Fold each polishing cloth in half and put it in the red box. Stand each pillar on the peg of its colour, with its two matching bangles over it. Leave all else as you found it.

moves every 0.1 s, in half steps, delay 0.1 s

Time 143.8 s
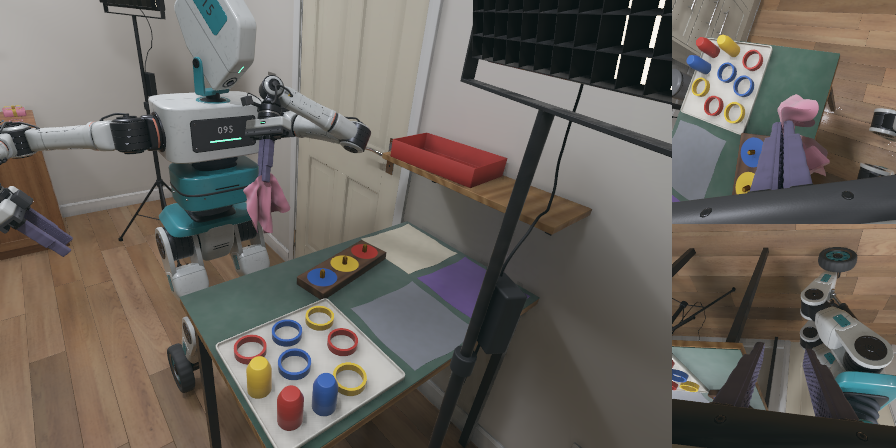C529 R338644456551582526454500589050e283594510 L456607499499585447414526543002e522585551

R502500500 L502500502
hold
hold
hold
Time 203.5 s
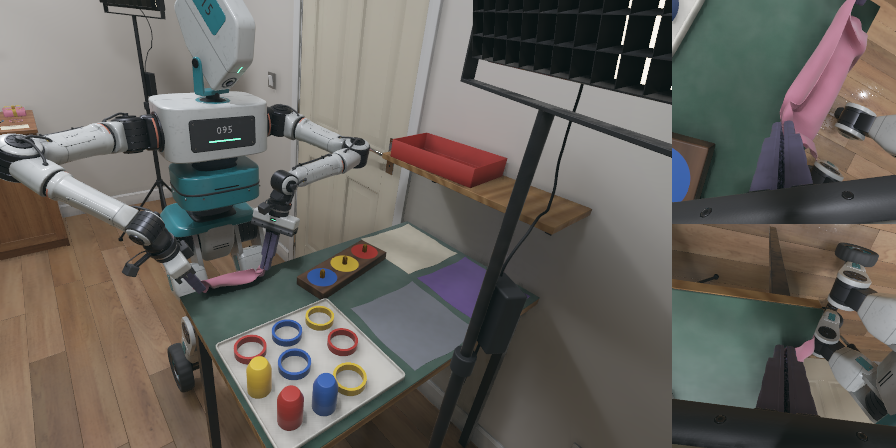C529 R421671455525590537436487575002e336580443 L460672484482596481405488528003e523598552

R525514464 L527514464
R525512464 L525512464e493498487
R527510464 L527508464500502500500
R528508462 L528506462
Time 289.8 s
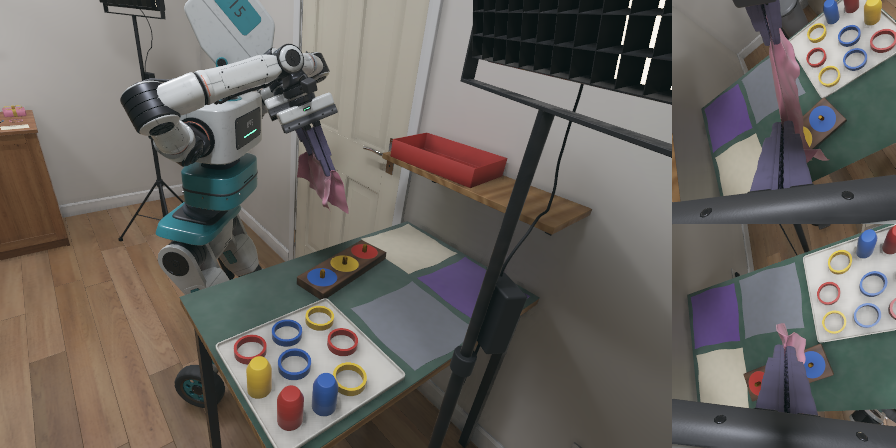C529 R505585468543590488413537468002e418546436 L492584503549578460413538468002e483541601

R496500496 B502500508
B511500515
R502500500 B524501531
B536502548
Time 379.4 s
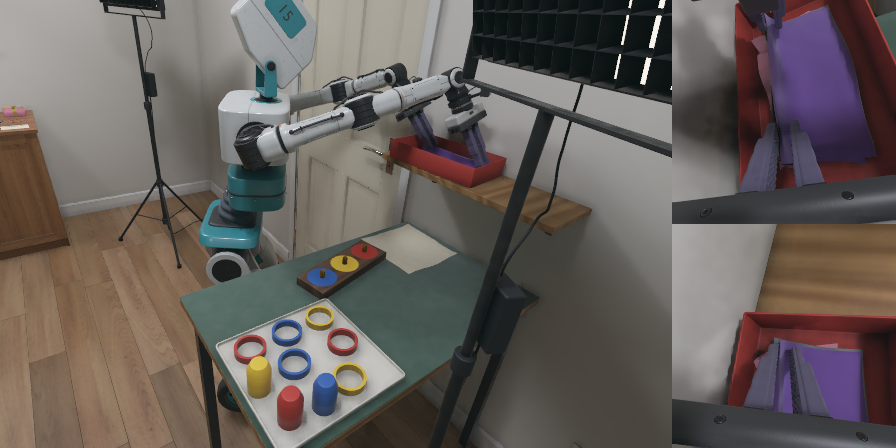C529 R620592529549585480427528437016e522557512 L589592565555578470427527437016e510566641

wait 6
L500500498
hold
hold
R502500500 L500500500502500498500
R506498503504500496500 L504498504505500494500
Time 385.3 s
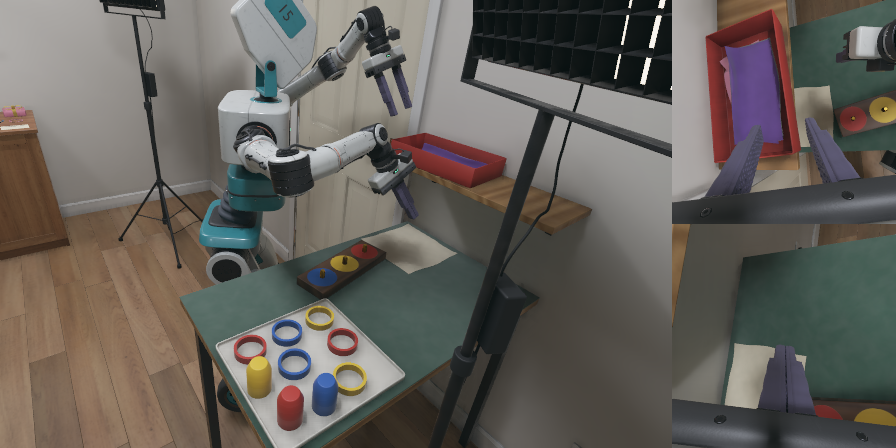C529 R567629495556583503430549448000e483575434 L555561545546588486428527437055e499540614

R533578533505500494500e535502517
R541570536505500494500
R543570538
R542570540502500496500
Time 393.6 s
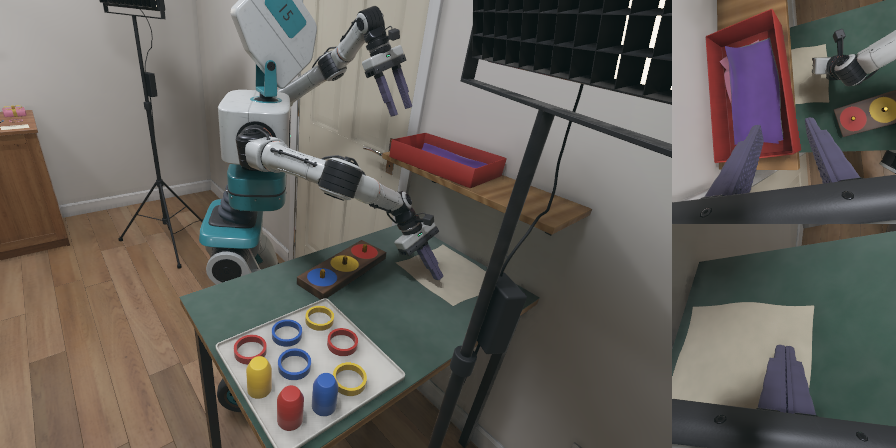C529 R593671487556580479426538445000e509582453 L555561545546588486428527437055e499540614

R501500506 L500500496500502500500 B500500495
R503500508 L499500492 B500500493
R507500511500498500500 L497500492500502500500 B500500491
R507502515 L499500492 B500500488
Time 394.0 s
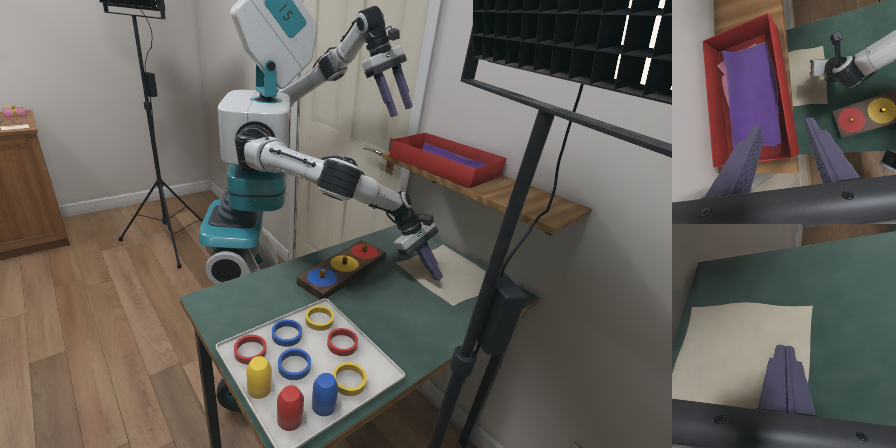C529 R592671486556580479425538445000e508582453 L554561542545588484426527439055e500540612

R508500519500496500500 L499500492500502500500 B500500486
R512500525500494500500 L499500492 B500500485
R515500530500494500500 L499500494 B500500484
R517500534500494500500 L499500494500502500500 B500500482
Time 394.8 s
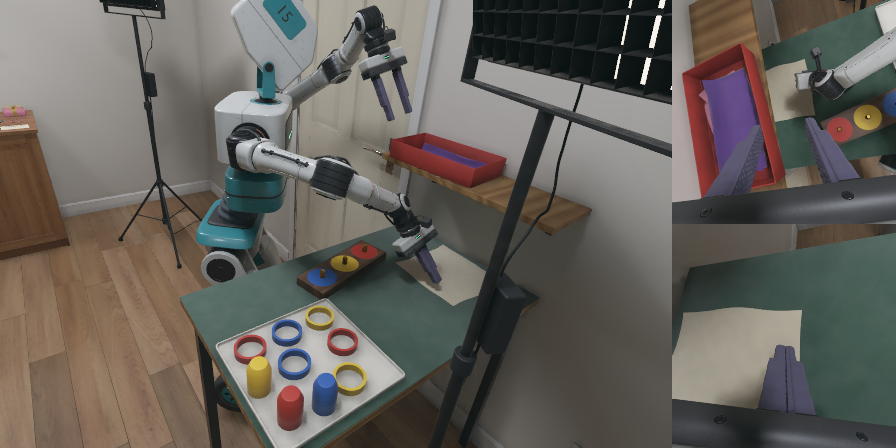C529 R591671483556580477424538447000e503583453 L551561527543588479419527448055e504541601

R522500546500492500500 L498500496 B500500477
R524500548500492500500 L500500496 B500500476
R523500550500490500500 B500500476
R525500553500490500500e523502532 L500500498 B500500476
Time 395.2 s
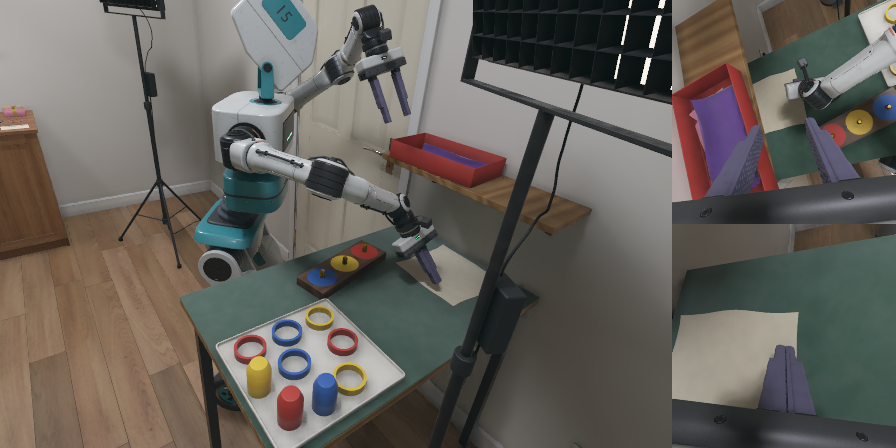C529 R590671481555580477424537447000e500584455 L548561517541588476415527455055e506541595

R525500553500490500500e523498534 L500500500 B500500477
R525500555500490500500e523502534 B500500477
R525500553500490498500e521504532 B500500477
R525498551502490498500 L500500502 B500500478
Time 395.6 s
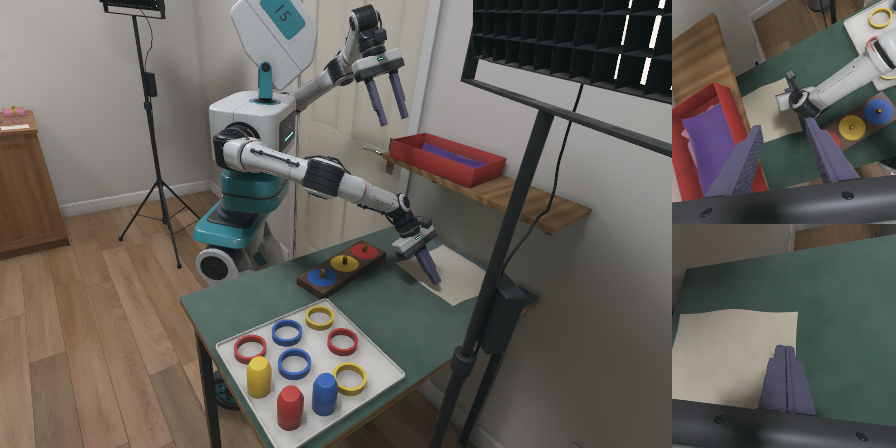C529 R590671482555580477424537447000e498584457 L544561509539588473412527461055e509540590

R523500550500492500500 B500500479
R523500550500492500500 L502500504 B500500480
R522500548500490500500 L504500504 B500500482
R522500544500492500500 L504500504500498500500 B500500483
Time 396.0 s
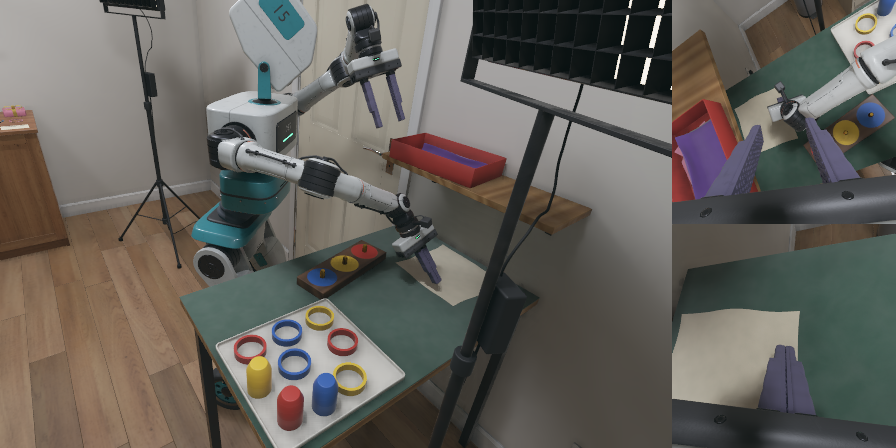C529 R590671482555580477424538447000e496586459 L541561503538588471410527466055e510541587

R520500542500492500500 L502500504 B500500484
R519500538500492500500 L502500504 B500500486
R517500536500494500500 L504500504 B500500488
R515500532500496498500 L503500506500498500500 B500500490
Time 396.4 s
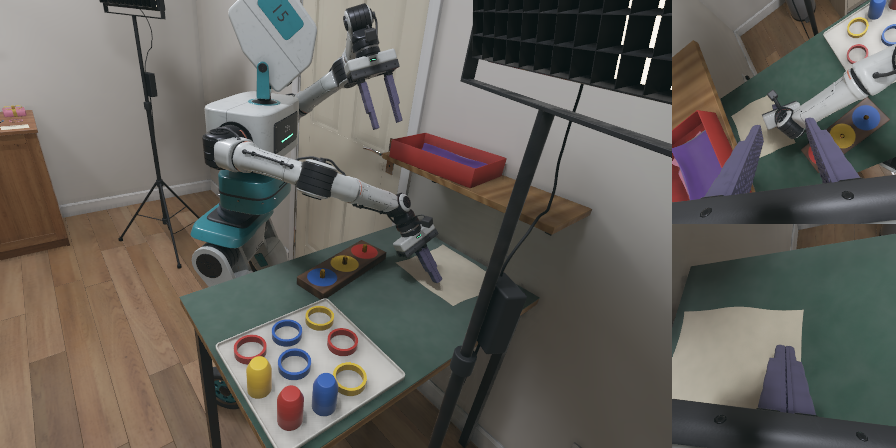C529 R591672484555580478425537446000e495587462 L539561499537588469409527470055e512541584

R512500527500496498500 L503500506 B500500492
R510500523500496500500 L503500506500498500500 B500500494
R508500519500496500500e510496517 L503500506 B500500496
R507500515500496500500 L505500507500498500500
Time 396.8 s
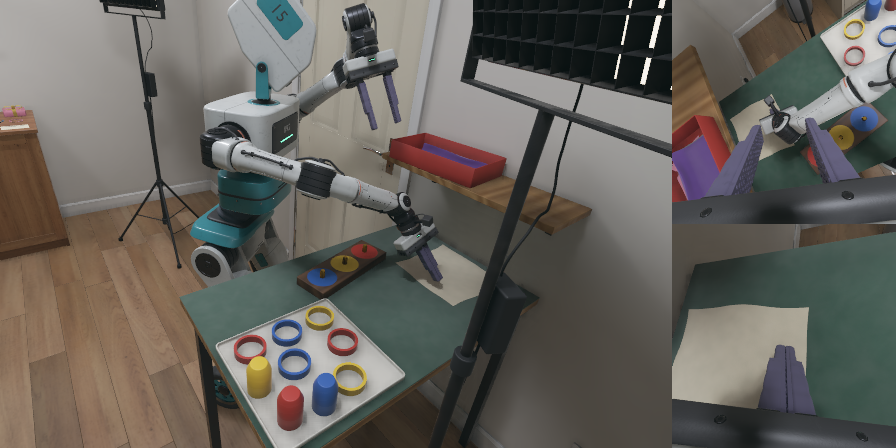C529 R592672486556580479425538445000e495588465 L538561497536588469408527471055e513541583

R507498513 L505500507
R503500508 L503500506500498500500
R502500504
hold
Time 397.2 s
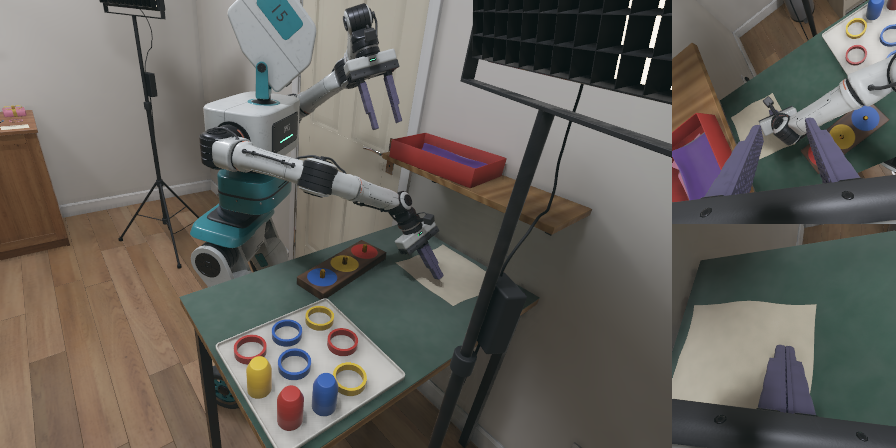C529 R593671488556580479426538444000e496588467 L539561498537588469409527470055e514541583

R502500502500498500500 L500500500
hold
hold
R500508498
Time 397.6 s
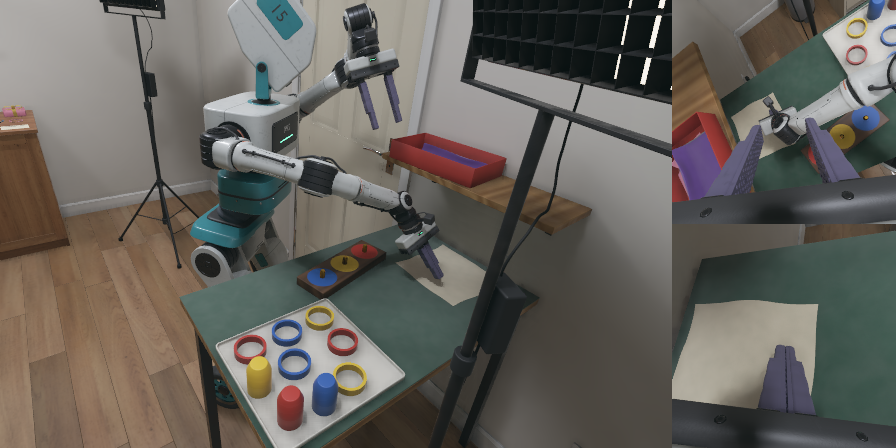C529 R593671488556580480426538444000e496588467 L539561499537588469409527470055e514541583

R498516496
R496524496
R496526496500502500500
R498522496
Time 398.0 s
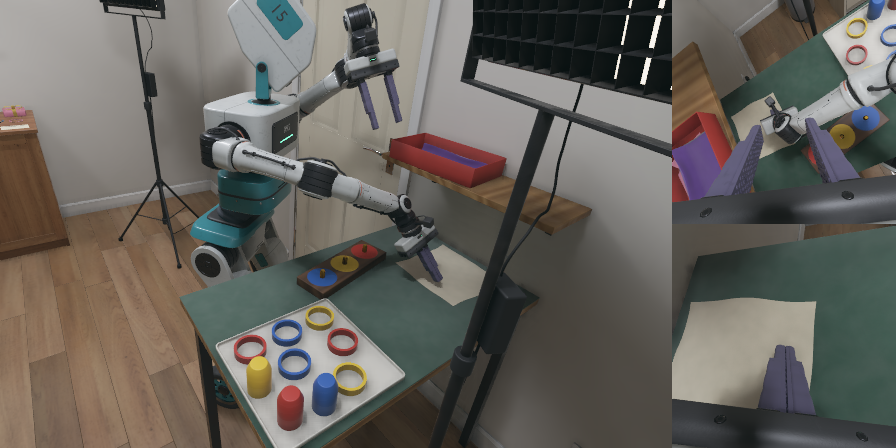C529 R593675488556580480426538444000e496590467 L539561499537588469409527470055e514541583

R498516498
R500508498
R500502498
hold
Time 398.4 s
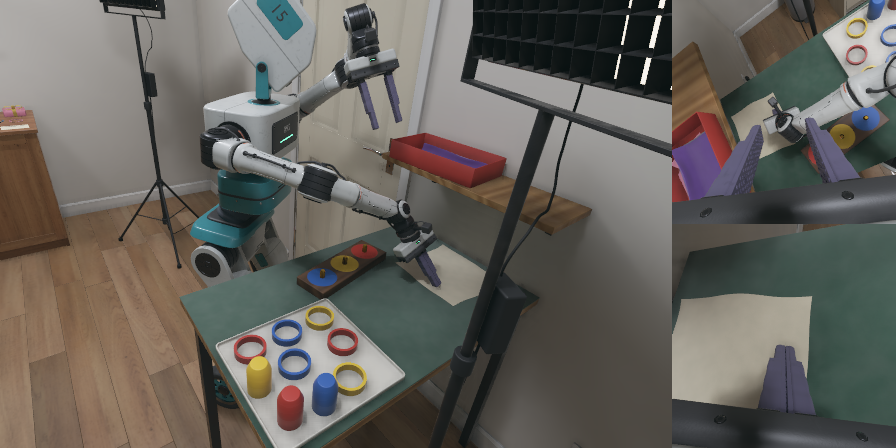C529 R593678487556580479426538444000e496592467 L539561499537588469409527470055e514541583

hold
hold
R500502500
R500504500
hold
hold
R500506500
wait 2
R491506489
R478506474
R468506461
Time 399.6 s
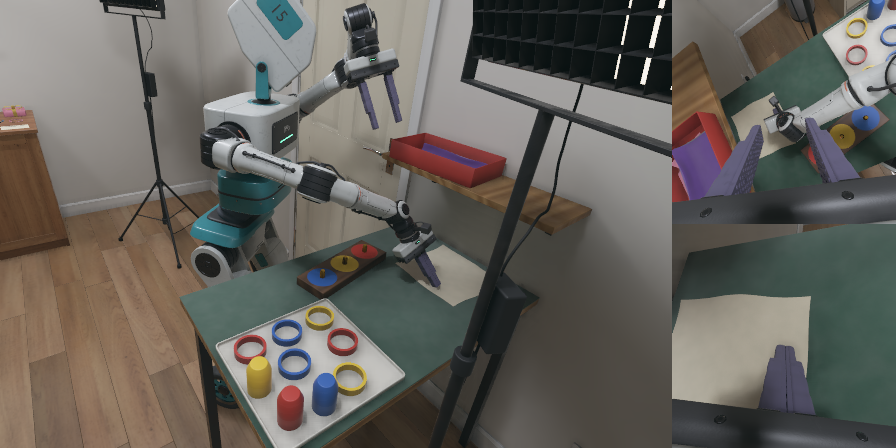C529 R592678486556580480426538444000e495592466 L539561499537588469409527470055e514541583

R462506456
R462506456
R462506456
R462508456
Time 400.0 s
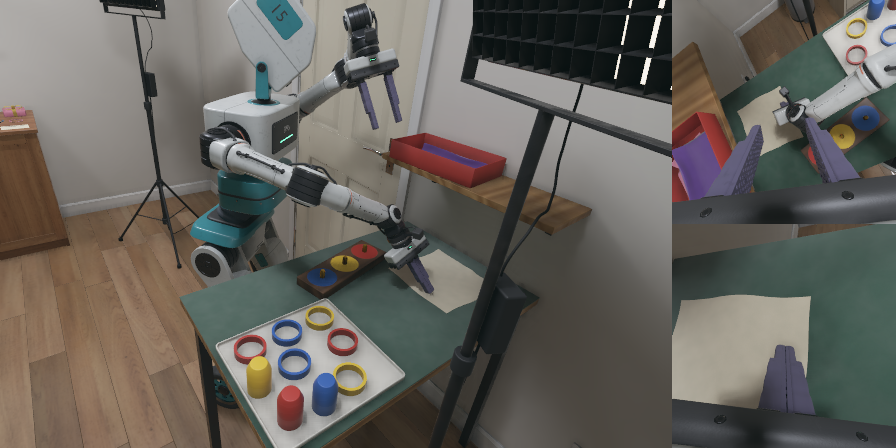C529 R584678477557580480426538444000e490590457 L539561499537588469409527470055e514541583

R462508456
R462508454
R462508454
R462508454
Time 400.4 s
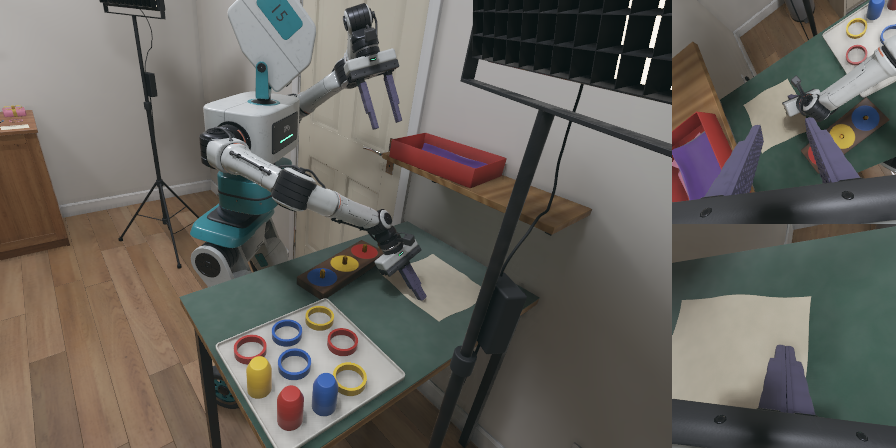C529 R577678468557580480426538444000e483589448 L539561499537588469409527470055e514541583

R462508456
R462508456
R460510454
R460510454
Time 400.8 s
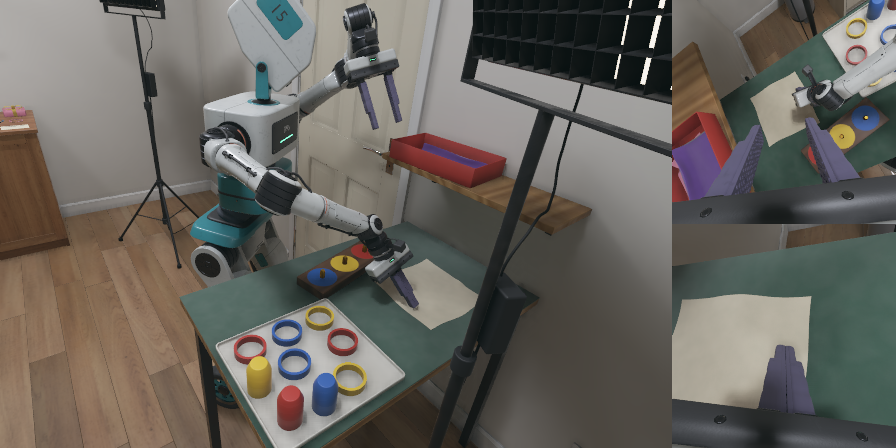C529 R569678460557580480426538444000e475588441 L539561499537588469409527470055e514541583

R460510456
R460510456
R460510454
R460510454
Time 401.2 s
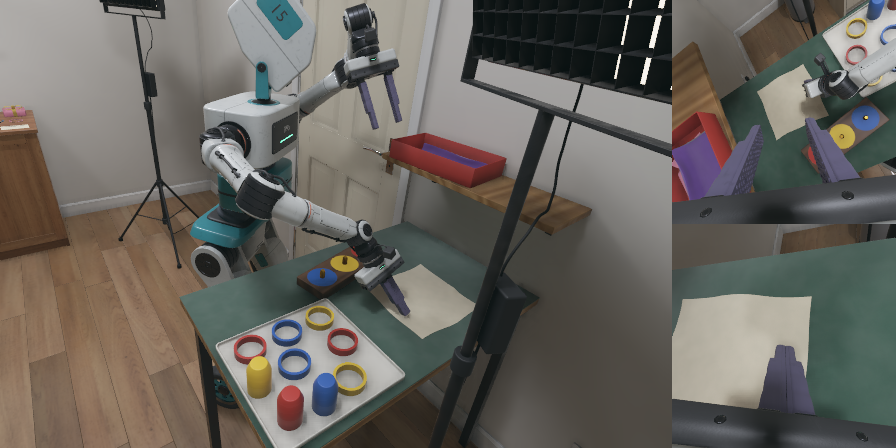C529 R561678451557580480427539444000e466588434 L539561499537588469409527470055e514541583

R460510454
R460510454
R460510454
R460510456
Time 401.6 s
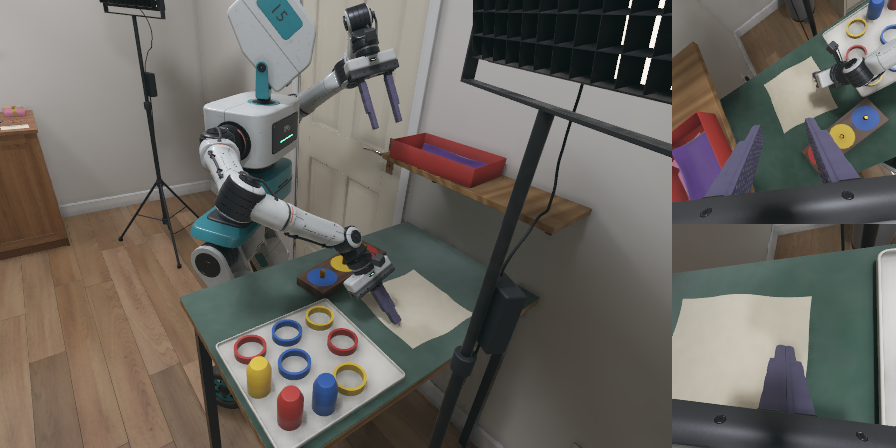C529 R553678441557580480427539444000e454588429 L538561499537588469409527470055e514541583

R460510454
R458510454
R458510454
R467510463
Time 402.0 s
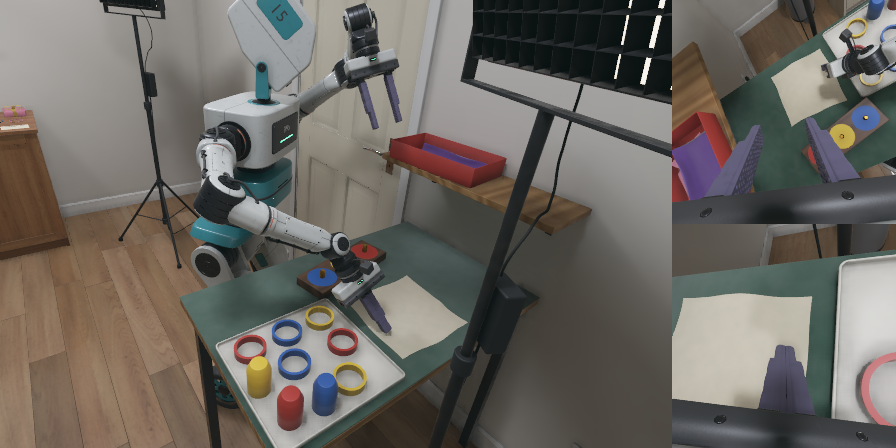C529 R546678434557580480427539444000e447588426 L539561499537588469409527470055e514541583

R482510480
hold
hold
hold
R498494498500500502500
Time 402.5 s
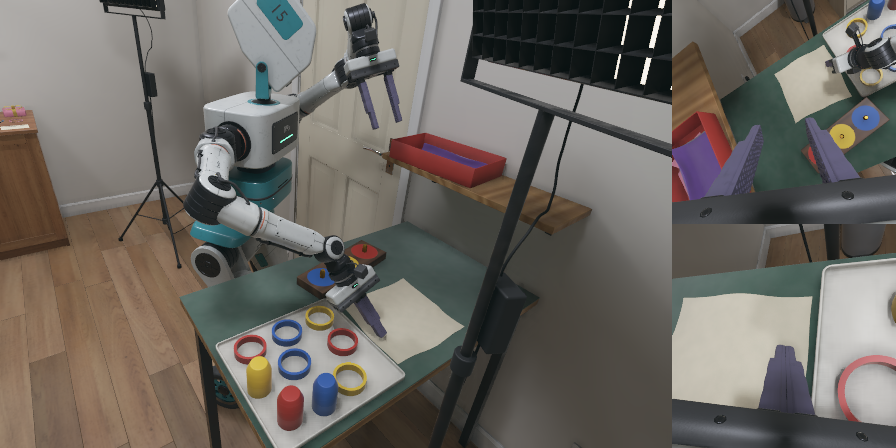C529 R544678430557580480427538444000e442588425 L539561499537588469409527470055e514541583

R496488496
R498488498
hold
hold
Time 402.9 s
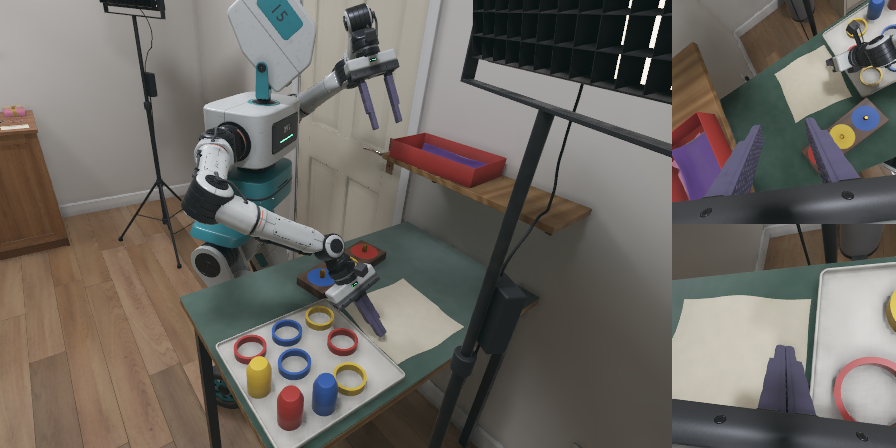C529 R543676430556580480426538444000e441587425 L539561498537588469409527470055e514541583

hold
hold
R504494500498500504540 L498522496496498502500
R508486503497500506540 L497546492492494501500
R512478503495500506540 L499568488490492503500
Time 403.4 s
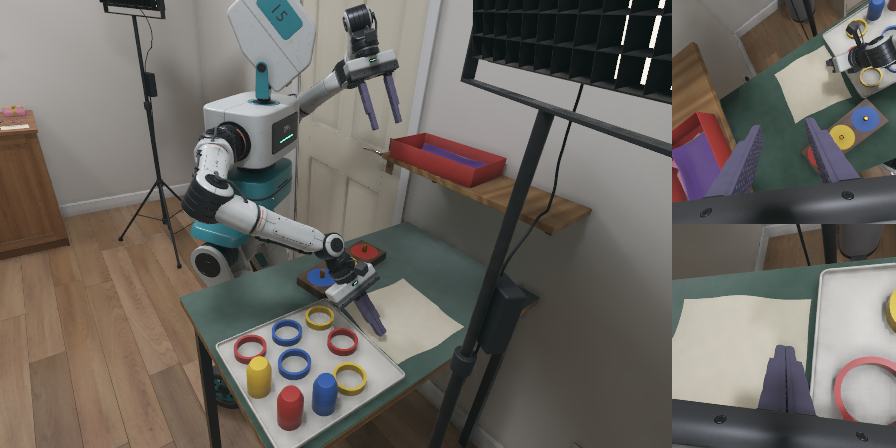C529 R543676430556581479426537444000e442587425 L538562498537588469409527469055e515542584

R512476503493502507540 L495582486486490505500
R514474503493502507540 L494588483484490504500
R516474503495500510539 L496590484486490505500e532544519
R520478504495500510500 L498590480485490507500
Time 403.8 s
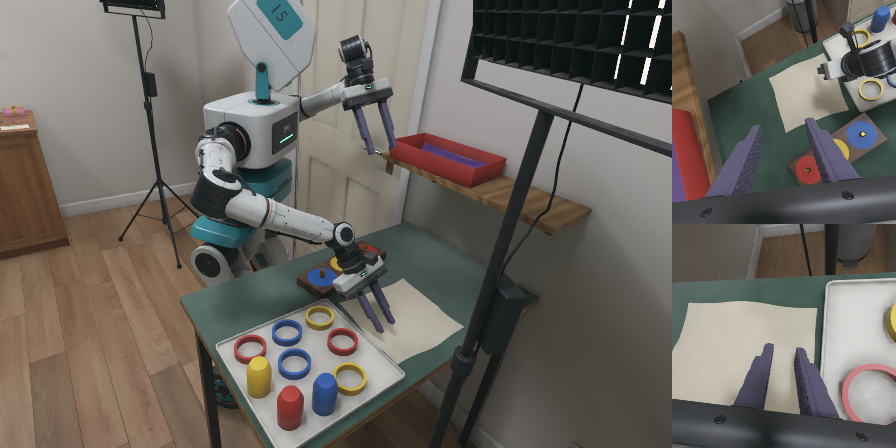C529 R546671431551582476424531443038e446584426 L537579495537585462411521460055e524552589

R524482502493500507500 L500588478486490505500
R526490502493500509500 L504586474489492505500
R528492501495502510500e544488518 L509584471492494503500
R530496501495502508500e544488520 L513584465494496503500
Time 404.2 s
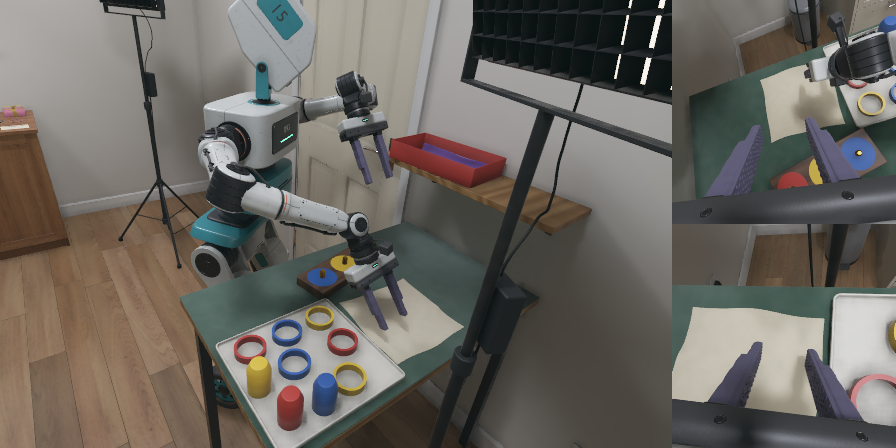C529 R551667431545585472422523442055e454582428 L538599490537582457414514451055e529562590

R530498501495500508500 L515582463496496504500
R530500499495500508500 L518582461496496504500
R530502499495502508500 L517582463496496504500
R530502501495502508500 L515584467494496503500
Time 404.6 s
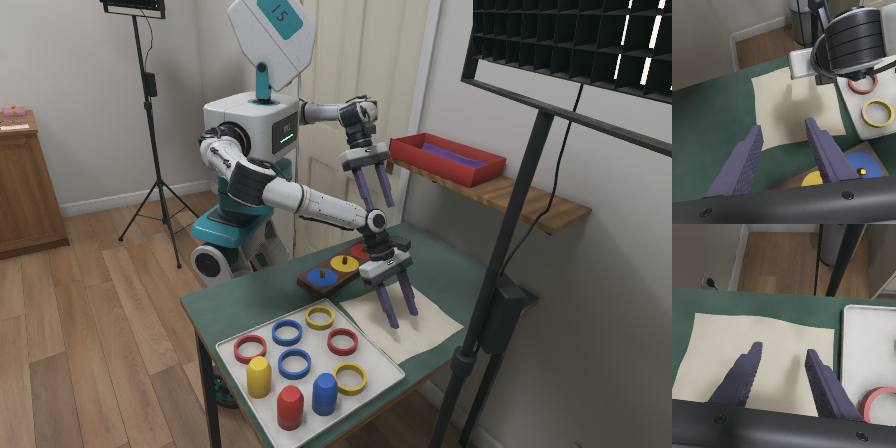C529 R557666431540586469420516442055e463580433 L541617482537581455415510448055e530573586

R530502501495500508500 L515584471494496501500e498544484
R530502501497500506500 L512586475496496502500e495540486
R530502501497500506500 L510588479496496502500
R530502501495500508500 L508588483494498501500
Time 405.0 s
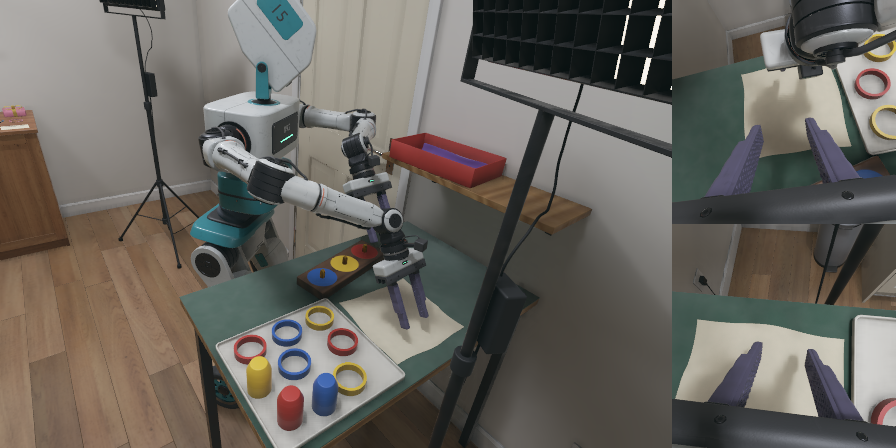C529 R564667431535588466419509442055e472581439 L544636476536581454417506445055e529583581

R530502501495502508500 L505588484494498503500
R530502499495502506500 L507590485494498503500
R528502499495500506500 L507586485496498502500
R522500500497500506500 L505568488496498502500e489534491
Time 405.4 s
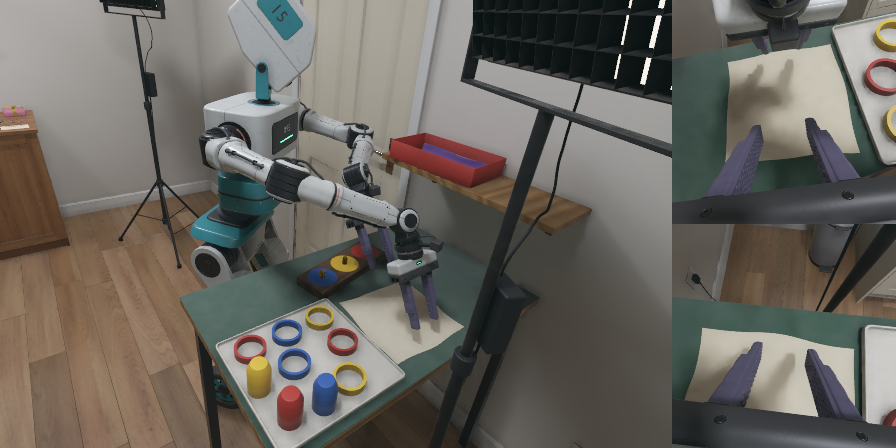C529 R571667431529588463418502443055e482584448 L546659471536580451418502443055e527598579

R516500501498500504500 L503546492
L504522496
L500508500
hold
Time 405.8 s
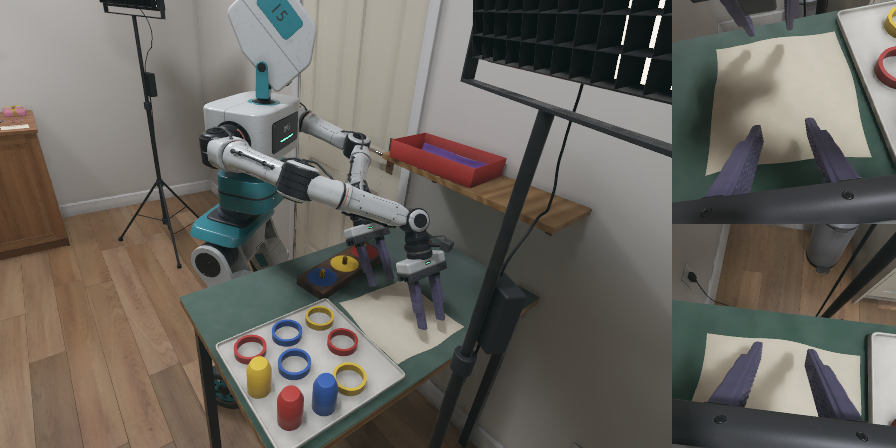C529 R574668431526589462418500442055e485585450 L547667470535579450418500443055e526601578

hold
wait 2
L502498500
hold
hold
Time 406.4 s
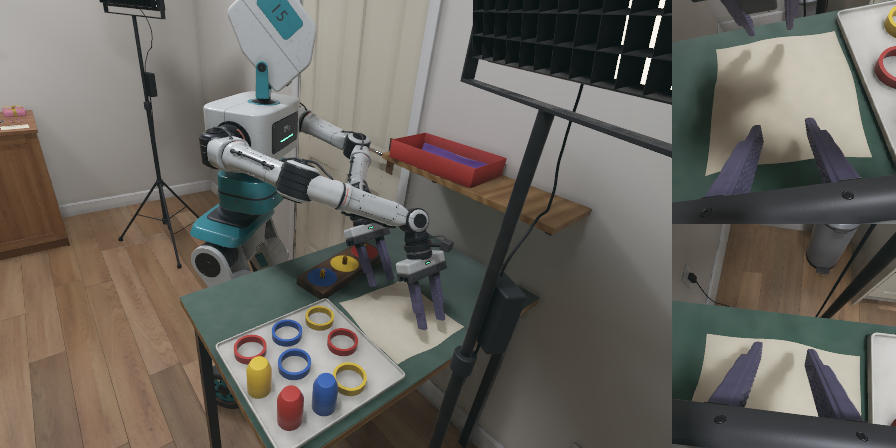C529 R574667431527588462418500442055e485585450 L547667470535579450418500443055e526601578

hold
R500506498 L500506500
R500514496500502500500 L500514498
R501522494 L500522496
R501524494 L502526496
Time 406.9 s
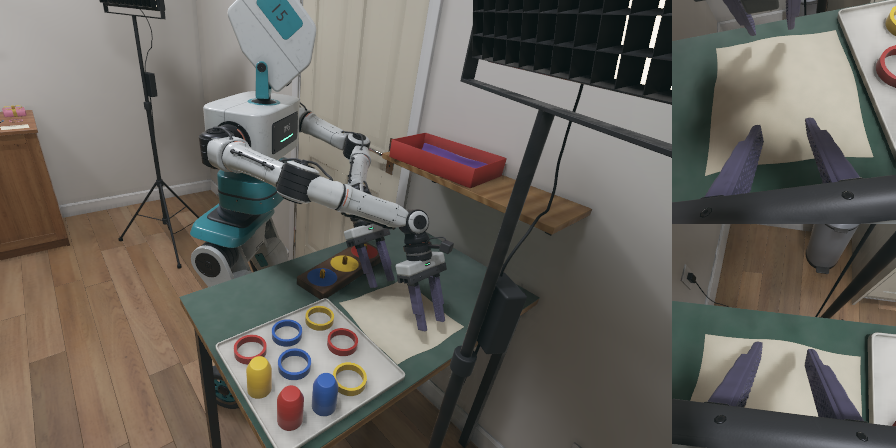C529 R574669431527588462418500443055e485585451 L547668470535579450418500443055e526602578

R501526494500502500500 L500526496500502500500
R501526494 L500526496
R498528496 L500526498498502500500
R498526496 L502528500
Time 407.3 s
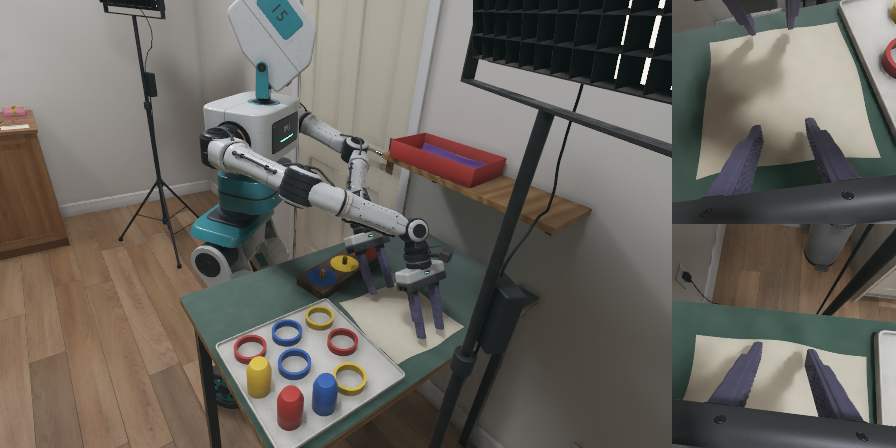C529 R574674429526589461417500444055e486589452 L547674469535579450418500443055e524605576

R500520498 L502522500
R502514500 L498514500
L500506500
R500502500
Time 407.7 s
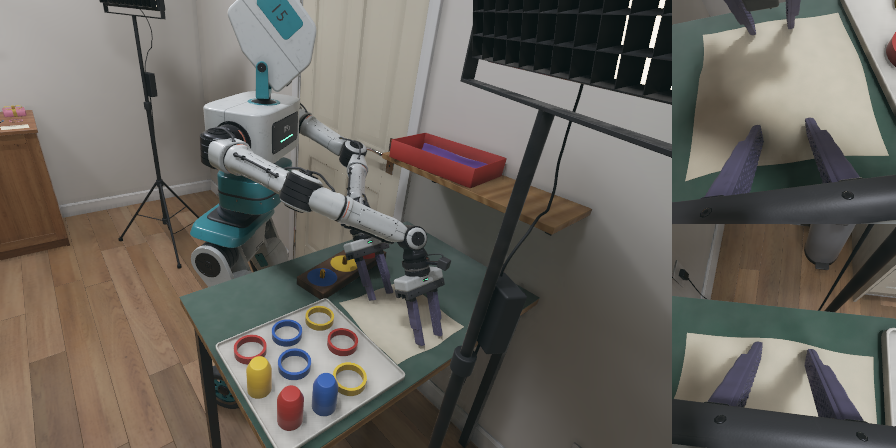C529 R574679429526588461417500444055e487592453 L547679469535578449417500444055e523608576

hold
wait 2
R500504500 L502502498
R500506498 L502504498
hold
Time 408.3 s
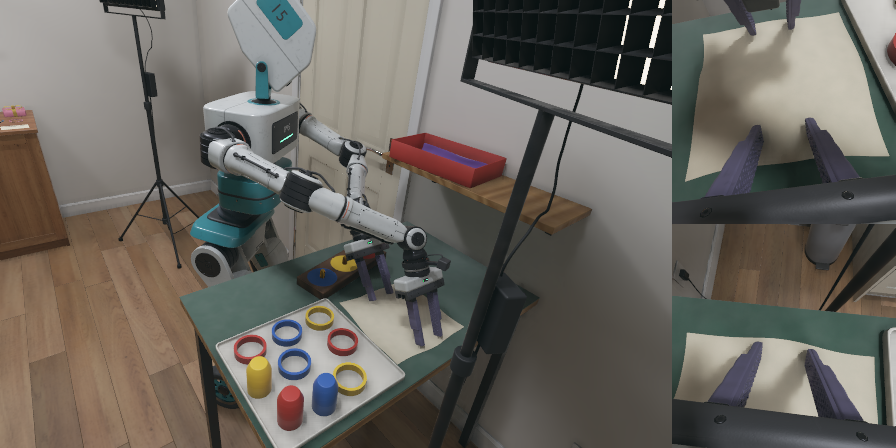C529 R574679429526588461417500444055e487592453 L547679469535578449417500444055e523608576

R500508498 L500504498
hold
L500506498
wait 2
R502510496498500500491 L502506498500500502490
L502506498500500502490
R500510498 L500506498500500500490
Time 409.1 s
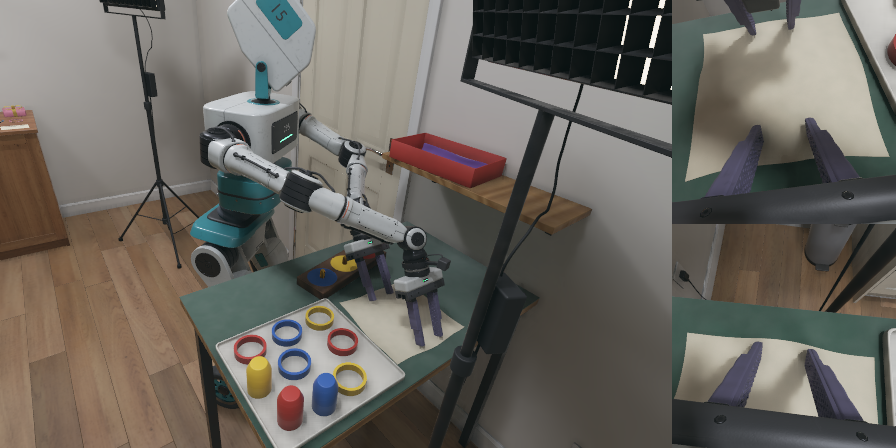C529 R574679429527588461417500444055e487592453 L548679469535578449417500444055e523608576

hold
R498510498502500502491 L500508496502500502490
L500508498502500502490
R498510498500500500491 L498508498500500500490
